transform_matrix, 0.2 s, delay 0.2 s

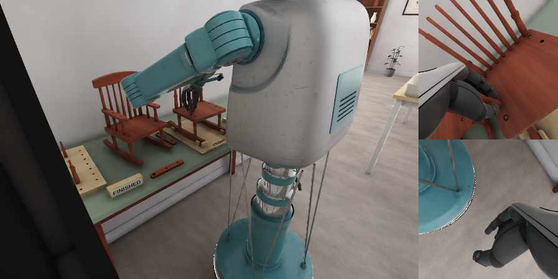R 35 -299 458, -66 -6 -75, 74 7 -67, 24, tips 15 19 124, 16 74 126, 6 43 74. L 430 60 894, -1 3 -100, -100 -1 0, 9, tips 14 -33 124, 24 -56 125, 6 -59 124. Base. Camera -308 646 1260, 63 -60 -49, -69 -73 0
right matrix: -0.088 0.743 -0.663 0.035 0.996 0.066 -0.059 -0.299 0.000 -0.666 -0.746 0.458; gripper: 0.024; thumb: 0.015 0.019 0.124; index: 0.016 0.074 0.126; middle: 0.006 0.043 0.074
left matrix: 0.010 -1.000 -0.005 0.430 -0.999 -0.010 0.035 0.060 -0.035 0.005 -0.999 0.894; gripper: 0.009; thumb: 0.014 -0.033 0.124; index: 0.024 -0.056 0.125; middle: 0.006 -0.059 0.124
base: 0.000 0.000 0.000

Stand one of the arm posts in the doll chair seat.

right matrix: -0.088 0.743 -0.663 0.036 0.996 0.066 -0.059 -0.299 0.000 -0.666 -0.746 0.458; gripper: 0.025; thumb: 0.015 0.019 0.125; middle: 0.006 0.043 0.075
left matrix: 0.009 -1.000 -0.005 0.430 -0.999 -0.009 0.037 0.061 -0.037 0.005 -0.999 0.891; gripper: 0.021; thumb: 0.014 -0.027 0.124; index: 0.024 -0.065 0.125; middle: 0.006 -0.067 0.125
